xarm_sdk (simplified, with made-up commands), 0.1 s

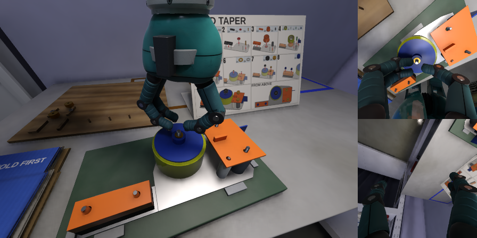R 344 -250 275, 32 -12 -94, 35 94 0, 126, tips 0 -75 146, 12 74 147, -12 74 147. L 315 109 112, -1 0 -100, 9 -100 0, 14, tips 0 16 130, 12 -15 130, -12 -15 131. Base. Head 28 40. Camera 183 40 255, 68 36 -64, 47 -88 0
right.set_servo_cartesian([343.6, -250.2, 275.0, -179.8, 19.9, 159.6])
right.set_gripper_position(850)
right.move_thumb(0.0, -74.9, 145.6)
right.move_index(11.5, 73.6, 146.7)
right.move_middle(-11.5, 73.6, 146.7)
left.set_servo_cartesian([315.2, 108.6, 112.4, 180.0, 0.4, 5.3])
left.set_gripper_position(93)
left.move_thumb(0.0, 16.0, 129.6)
left.move_index(11.5, -15.0, 130.5)
left.move_middle(-11.5, -14.8, 130.6)
base.move(0.0, 0.0, 0.0)
head.move(27.9, 39.9)

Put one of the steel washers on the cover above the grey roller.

left.set_servo_cartesian([315.3, 108.5, 114.7, 180.0, 0.4, 5.3])
left.set_gripper_position(95)
left.move_thumb(0.0, 16.2, 129.7)
left.move_index(11.5, -14.8, 130.5)
left.move_middle(-11.5, -14.5, 130.6)
base.move(-0.1, 0.0, 0.0)
